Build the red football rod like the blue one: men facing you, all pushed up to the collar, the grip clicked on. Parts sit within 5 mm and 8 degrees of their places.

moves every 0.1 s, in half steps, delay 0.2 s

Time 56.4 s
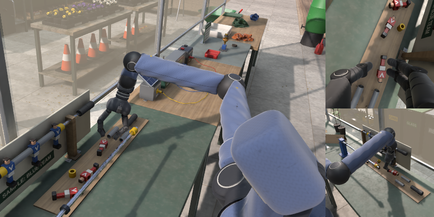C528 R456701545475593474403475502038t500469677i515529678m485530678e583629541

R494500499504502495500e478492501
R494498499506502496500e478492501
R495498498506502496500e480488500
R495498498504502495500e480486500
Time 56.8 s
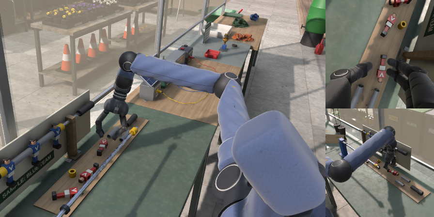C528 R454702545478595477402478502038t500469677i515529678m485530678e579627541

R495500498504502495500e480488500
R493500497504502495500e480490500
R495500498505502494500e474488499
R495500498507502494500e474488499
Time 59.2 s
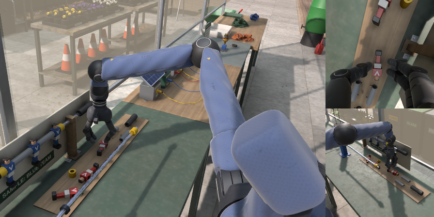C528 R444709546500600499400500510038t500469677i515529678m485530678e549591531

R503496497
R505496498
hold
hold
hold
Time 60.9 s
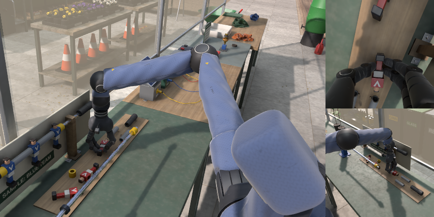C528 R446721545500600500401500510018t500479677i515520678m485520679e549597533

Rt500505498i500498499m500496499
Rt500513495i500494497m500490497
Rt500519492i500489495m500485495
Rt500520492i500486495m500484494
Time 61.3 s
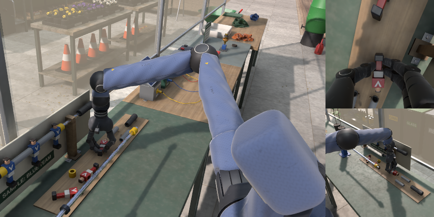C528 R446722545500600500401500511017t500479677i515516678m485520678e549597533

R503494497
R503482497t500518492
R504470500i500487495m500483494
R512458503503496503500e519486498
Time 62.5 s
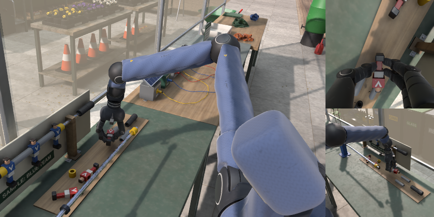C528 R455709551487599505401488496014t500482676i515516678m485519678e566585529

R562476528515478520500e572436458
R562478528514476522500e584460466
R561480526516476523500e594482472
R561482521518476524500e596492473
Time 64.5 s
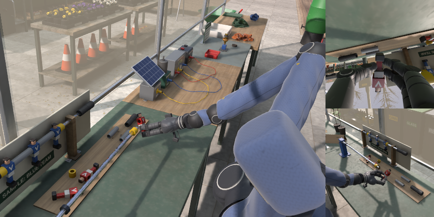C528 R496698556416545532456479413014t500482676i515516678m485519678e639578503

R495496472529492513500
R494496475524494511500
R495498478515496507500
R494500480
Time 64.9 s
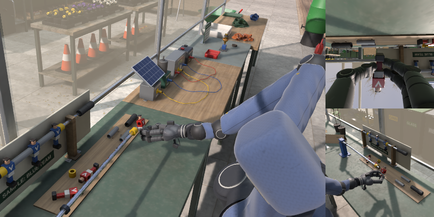C528 R496698551411530533463493407014t500482676i515516678m485519678e645589506

R494498484502500501500
R496496489
R498498495
R499498497
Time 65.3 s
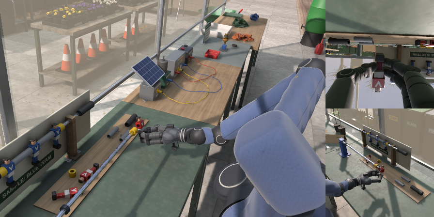C528 R495698547409525534464498407014t500482676i515516678m485519678e645594507

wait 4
R496498498
hold
R496498498
hold
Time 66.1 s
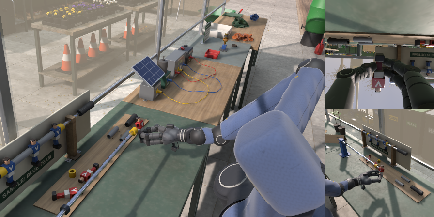C528 R495698547409525534465498407014t500482676i515516678m485519678e645594508

hold
R499498493502496501500
R498500486502492501500
R495500478t500517493m500483493
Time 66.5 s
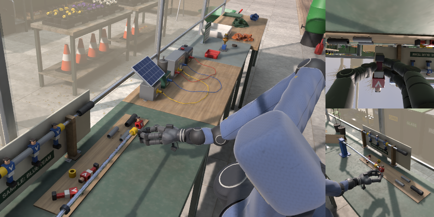C528 R494698547409525534465498406014t500482676i515516678m485519678e645594508

R490498474
R488496468
R487496466
R486498458500498500500
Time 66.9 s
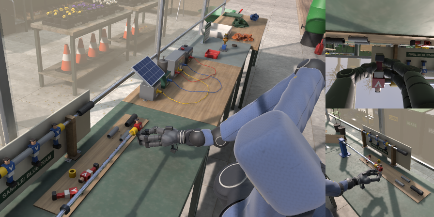C528 R493698542408525531468499405014t500482676i515516678m485519678e645594508

R483498455
R483498459
R487498466
R494498480
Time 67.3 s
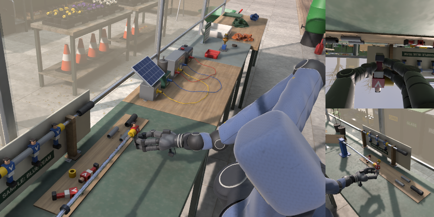C528 R490698535408525530468499405014t500482676i515516678m485519678e644596509

hold
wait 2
Rt500509497i500493497m500491497
R501498498t500499500i500499500m500499500
Rt500499500i500502500m500501500
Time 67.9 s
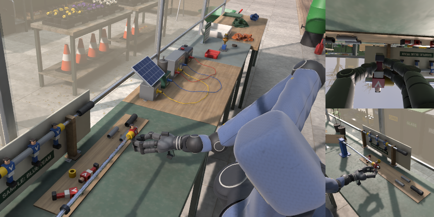C528 R489698531408525530468499405014t500482676i515516678m485519678e643597510

R503496497t500498500i500503500m500503500
R511494494501500498500t500497500i500504500m500504500
R520492494502500496500t500492500i500510500m500508500
R527490499506498492500t500489500i500512500m500510500
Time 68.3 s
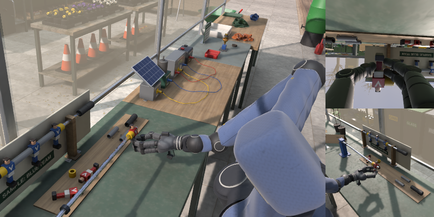C528 R489698531408525530469499405019t500479677i515518678m485521678e643596510

R528490506509496484500m500507500
R520492518513494477500
R507496527516490470500t500501500i500499500m500498500
R499498535518488466500
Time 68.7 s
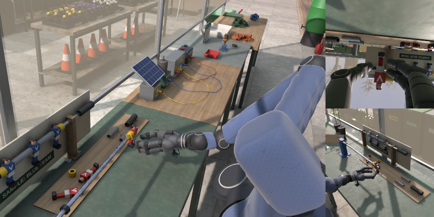C528 R495696531409529530470505405039t500469677i515529678m485531678e645589505

R500498538519488467500
R501496536517486468500
R502496534517486468500
R499496535516484470500
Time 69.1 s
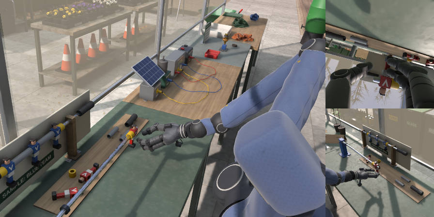C528 R496697537414543528479520404037t500469677i515529678m485529678e638572500

R495498535514484469500
R489500534514482469500
R484502535514480469500
R479502537514480469500
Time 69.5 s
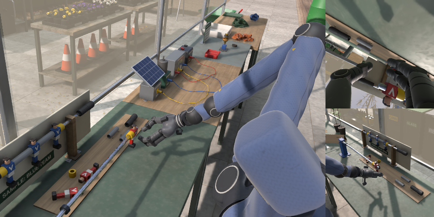C528 R496697546424561525498536407036t500470677i515528678m485529678e627559498

R473502536513480471500
R466504535511478470500
R462504535511478472500
R457506536509478471500
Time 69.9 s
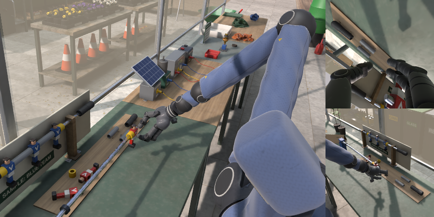C528 R492698553435573521518543411036t500470677i515528678m485529678e611551499

R457506536509476471500
R456504535508474473500
R456504535505474474500
R456504535505476474500
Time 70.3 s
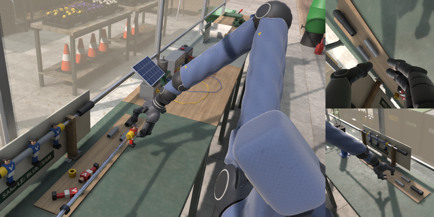C528 R483700562450585516545541421036t500470677i515528678m485529678e591548502

R456504535503474473500e380506513
R454504534503474473500e385516516
R451504535503472473500e410538529
R453506536501472474500e425554539
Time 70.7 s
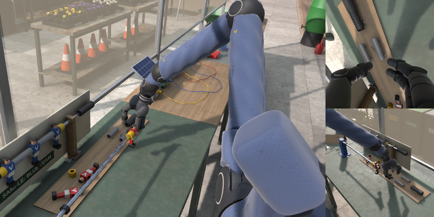C528 R473702569466593510567532433036t500470677i515528678m485529678e568547505

R455506537498474475500e423558540
R456504535497474477500e414558534
R455504532497474477500e409558527
R462504526498478479500e404550513
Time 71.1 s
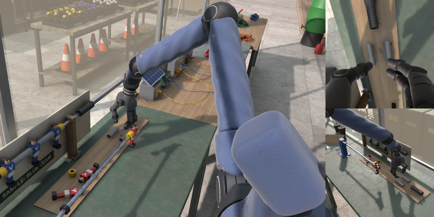C528 R463705577483598505584517449036t500470677i515528678m485529678e551555510

R468506523497482483500e403540502
R481508513498486490500
R491512505
R500510500
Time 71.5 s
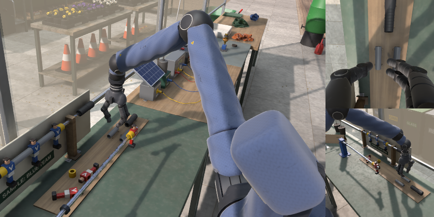C528 R455706583497600501592504462036t500470677i515528678m485529678e532563512

R503504499
R503500497500500500500
R502498496
hold
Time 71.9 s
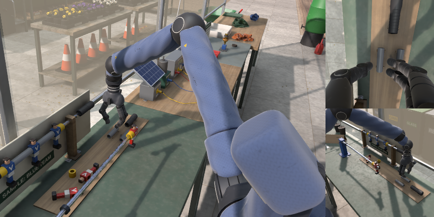C528 R453709585499600500594500466036t500470677i515528678m485529678e528565512

hold
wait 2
R503496497
R505496498
hold
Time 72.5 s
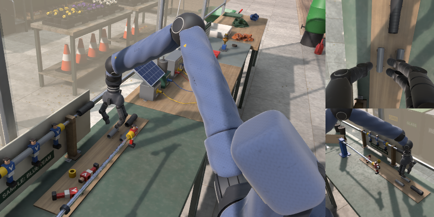C528 R453709585500600500594500466036t500470677i515528678m485529678e528566512

hold
hold
R502510496
R501526498t500504500i500496500m500495500
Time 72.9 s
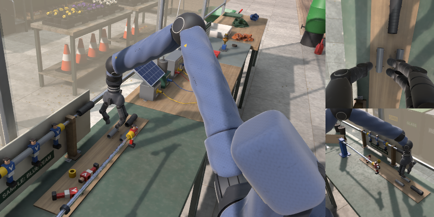C528 R454709585500600500594500466036t500470677i515528678m485529678e528565512

R501544498t500505500i500495500
R501548498t500505500m500494500
R501538498t500505500i500495500m500494500
R502524496t500505500i500495500m500494500
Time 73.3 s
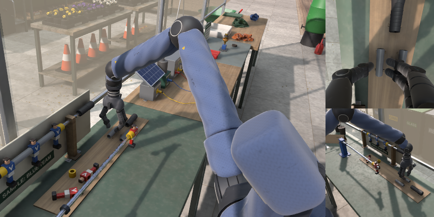C528 R454717585500600500594500466029t500474677i515525678m485525678e527569514

R502508496t500505500i500495500m500494500
Rt500505500i500501500m500499499
Rt500504498i500497499m500496498
Rt500511495i500491497m500490496
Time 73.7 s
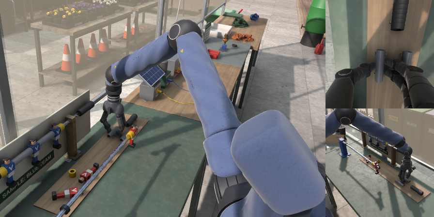C528 R454722584500600500594500466021t500478677i515521678m485521679e526572516

Rt500517492i500485494m500484494
Rt500517493i500484495m500483494
R501496498t500517493i500485495
hold
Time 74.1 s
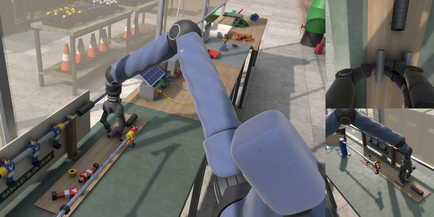C528 R454722585500600500594500466018t500480676i515520678m485520678e526573516

hold
R501484498
R503468497
R516448490
R530436478
R550434463
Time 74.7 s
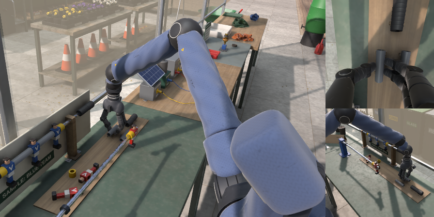C528 R454718584500600500594500466018t500480676i515520678m485520678e527571515

R567440454
R575444451
R575444451
R573444450
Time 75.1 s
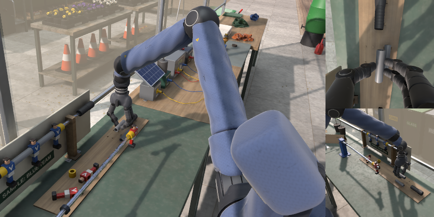C528 R465705577499600501594501466018t500480676i515520678m485520678e539559511

R573442450
R573442450496502498500
R573444452
R558454458e553474476
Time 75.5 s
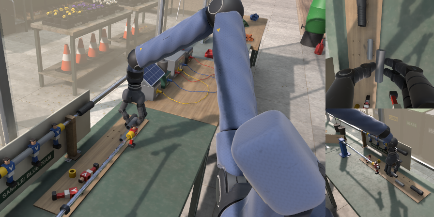C528 R481694567499600501594501466018t500480676i515520678m485520678e555546503

R543464464e552494493
R521478472e538508508
R507490479e521516516
R500496487e509518519
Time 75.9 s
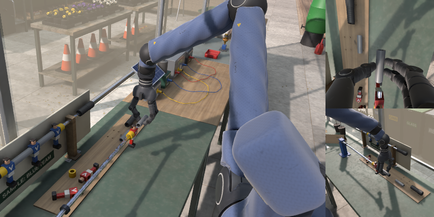C528 R492685558499600500594501466018t500480676i515520678m485520678e569539496

R498496490e507518519
R501496494e502514514
Re497510512
R502496496
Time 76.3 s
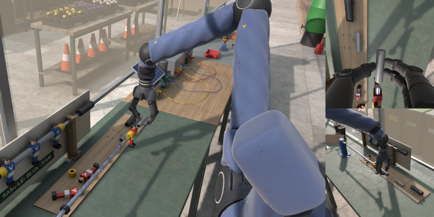C528 R492685556499600499594500466018t500480676i515520678m485520678e574542498

hold
hold
hold
R498494490503498499500e498510510
R495494482505498498500e501512512
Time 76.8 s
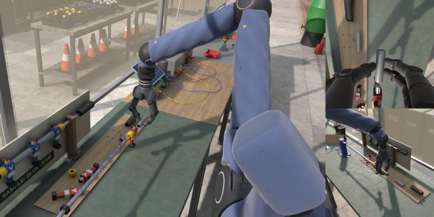C528 R492685556500600499594500466018t500480676i515520678m485520678e575542499

R491494476e507516514
R492496474e508518517
R493496473e509520519
R492496470e512524521
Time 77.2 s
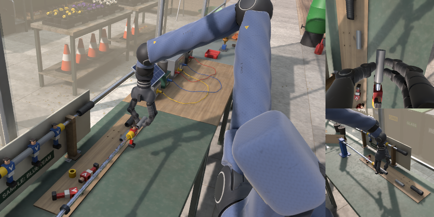C528 R490684553500600501594500466018t500480676i515520678m485520678e576543500

R487496457e514528526
R483498446e504520520
R479496440e494508508
R479498435
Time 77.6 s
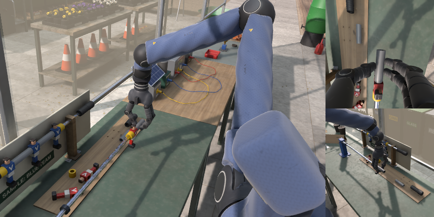C528 R487684545500600501594500466018t500480676i515520678m485520678e580547503

R480498434e494514513
R480498438500500500500e506534531
R483498451e504534530
R490498465e496520518
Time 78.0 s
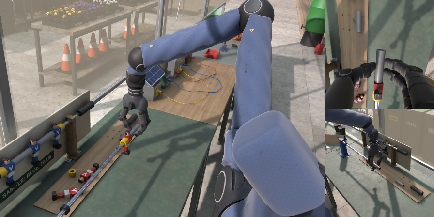C528 R483684532501600502594500466018t500480676i515520678m485520678e580547504

R496496480i500485494
R500498491
R502498496
hold
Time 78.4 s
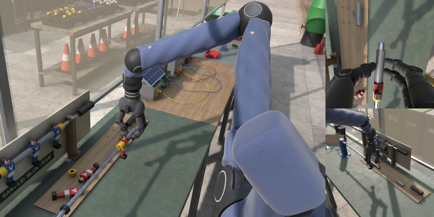C528 R480684526501600502594500466018t500480676i515520678m485520678e580551507

Rt500513495i500489496m500488496
R503496499t500504499i500496499m500496499
Rt500499500i500501500m500501500
R501494498t500498500i500502500m500502500
Rt500497500i500503500m500503500
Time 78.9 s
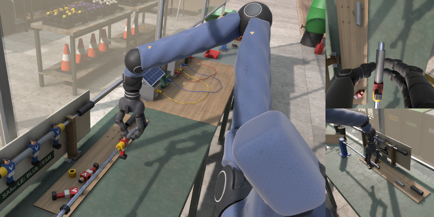C528 R480684526501600501594500466018t500479676i515520678m485520678e580551507

R501484498t500497500i500504500m500504500
R496474498t500491500i500509500m500509500
R478462505t500491500
R454462514500502500500m500506500
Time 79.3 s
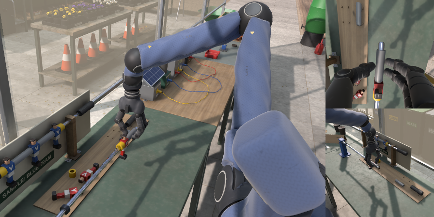C528 R480683526501600501594500466025t500476676i515524678m485523678e580551507

R425478521500504500500
R406500519500504500500t500501500i500499500m500499500
R406530503t500506499i500496499m500495499
R415550483t500502500i500498500m500498500
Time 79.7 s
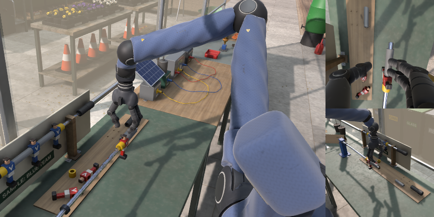C528 R470677529501600501594500465042t500467676i515531678m485531678e572549506

R434564461501502503500
R450568442500506504500
R462572428498508504500m500501500e447540524
R471570423499510502500t500499500e448536518
